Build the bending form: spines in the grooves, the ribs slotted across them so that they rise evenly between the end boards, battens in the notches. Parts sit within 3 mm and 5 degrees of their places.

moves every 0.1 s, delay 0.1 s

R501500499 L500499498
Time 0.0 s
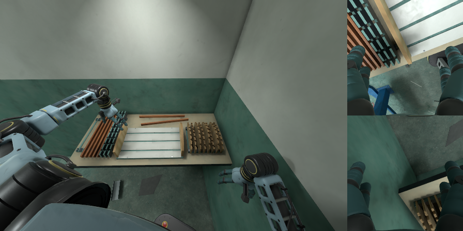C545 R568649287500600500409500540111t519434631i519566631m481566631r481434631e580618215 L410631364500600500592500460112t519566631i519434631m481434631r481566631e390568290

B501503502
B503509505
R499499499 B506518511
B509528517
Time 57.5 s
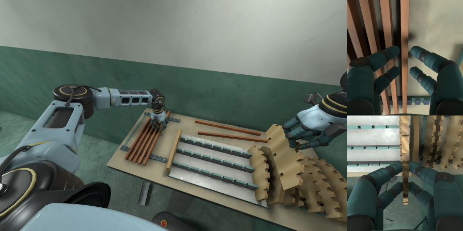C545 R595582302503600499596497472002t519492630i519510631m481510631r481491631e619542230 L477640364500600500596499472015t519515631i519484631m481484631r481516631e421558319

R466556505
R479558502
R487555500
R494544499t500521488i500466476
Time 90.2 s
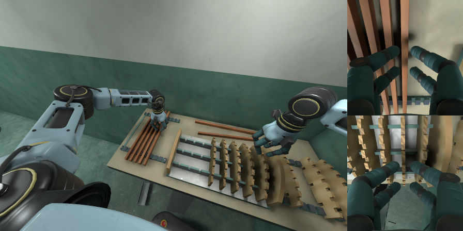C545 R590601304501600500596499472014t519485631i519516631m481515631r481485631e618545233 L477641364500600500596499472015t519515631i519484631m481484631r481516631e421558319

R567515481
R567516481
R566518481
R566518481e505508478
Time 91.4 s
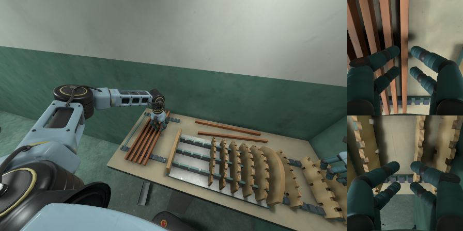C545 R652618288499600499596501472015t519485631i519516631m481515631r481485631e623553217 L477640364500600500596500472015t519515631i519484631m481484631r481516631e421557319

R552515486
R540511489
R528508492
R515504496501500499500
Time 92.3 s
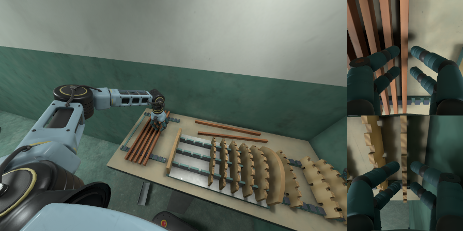C545 R672624283500600500596500472015t519485631i519516631m481515631r481485631e621557227 L477640364500600500596500472015t519515631i519484631m481484631r481516631e421557319

R497514501e497502507
R497519500e497505508
R498519500500500499500t500504500i500495500m500495500r500505500
R499514499
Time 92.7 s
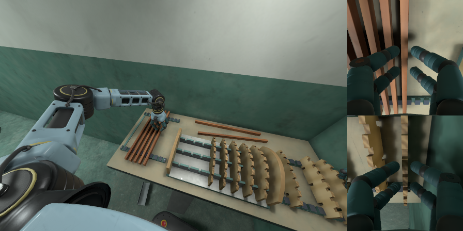C545 R672628283500600500596500472015t519485631i519516631m481515631r481485631e620558228 L477640364500600500596500472015t519515631i519484631m481484631r481516631e421558319

R499509499t500505500i500495500m500495500r500505500
Rt500505500i500495500m500495500r500505500
Rt500501500i500499500m500499500r500502500
R498499499t500508496i500486493m500486493r500514493
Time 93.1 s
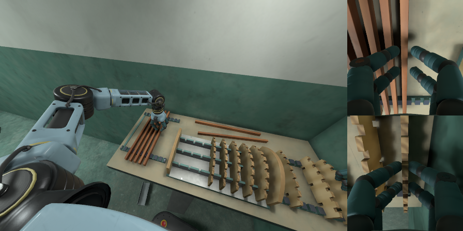C545 R672632283500600500596500472006t519489631i519511632m481511632r481489632e620560229 L477640364500600500596500472015t519515631i519484631m481484631r481516631e421558319

R499498499t500516491i500473484m500473484r500526484
R499492499t500522487i500466477m500466477r500534477
R499483499
R497470499r500532478
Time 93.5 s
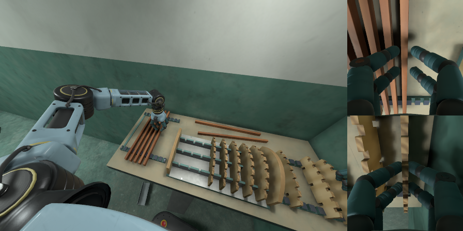C545 R672631283500600500596499472002t519491630i519510631m481510631r481491631e620560228 L477641364500600500596500472015t519515631i519484631m481484631r481516631e421558319

R495458499
R489446501
R480439504
R468439507
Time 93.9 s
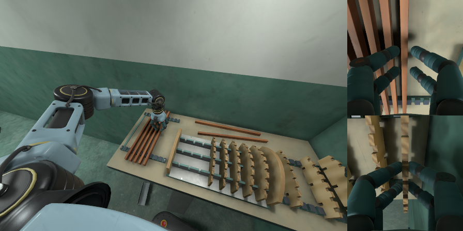C545 R671620284501600500596499472002t519491630i519510631m481510631r481491631e621555225 L477640364500600500596500472015t519515631i519484631m481484631r481516631e421558319

R456444510
R445453512e501482485
R439461514
R434469515
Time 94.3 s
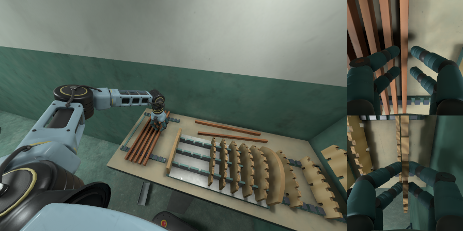C545 R659602287501600500596499472002t519491630i519510631m481510631r481491631e622549218 L477640364500600500596500472015t519515631i519484631m481484631r481516631e421558319

R431476516
R429481517
R428485518
R427489518e496491516
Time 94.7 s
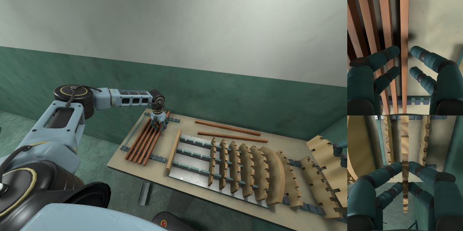C545 R638593292502600500596498472002t519491630i519510631m481510631r481491631e622546217 L477641364500600500596500472015t519515631i519484631m481484631r481516631e421558319

R426492518
R426494517499500500500
R426495517
R426496517
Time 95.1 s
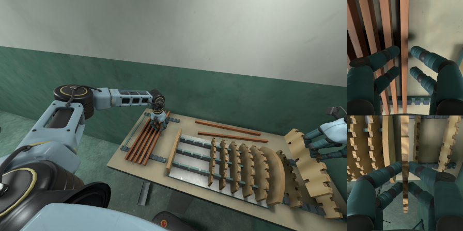C545 R612590299502600500596498472002t519491630i519510631m481510631r481491631e620542224 L477640364500600500596500472015t519515631i519484631m481484631r481516631e421558319

R427496518e487491535
R427497517e483489539
R427497517e480489540
R427500517e476491543
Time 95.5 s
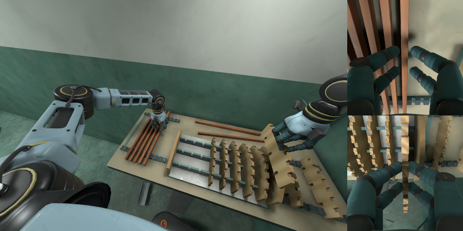C545 R592589304502600499596497472002t519491630i519510631m481510631r481491631e617540232 L477641364500600500596500472015t519515631i519484631m481484631r481516631e421558319

R427502517e473492543
R427506517
R428511517
R430517517t500519489
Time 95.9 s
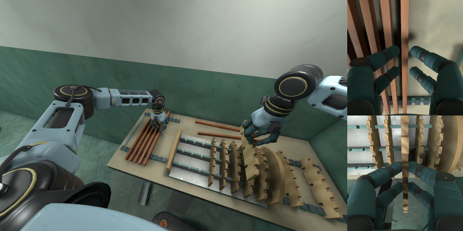C545 R568589310502600499596497472002t519491630i519510631m481510631r481491631e609537246 L477641364500600500596500472015t519515631i519484631m481484631r481516631e421558319

R433524516501499500500
R439535514
R446544512
R459550508e472522525
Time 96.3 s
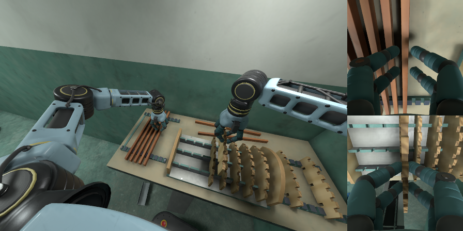C545 R547596315503600499596497473002t519491630i519510630m481510631r481491631e597539259 L477641364500600500596499472015t519515631i519484631m481484631r481516631e422558319

R473550505e479521518
R485542502
R493532500
R498519499
